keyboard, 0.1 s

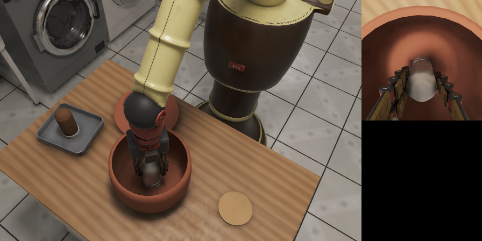R -53 763 355, 0 100 0, -97 0 -25, 48. Camera 864, 3 83 56, 100 -4 0

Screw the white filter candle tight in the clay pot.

> e12 x9
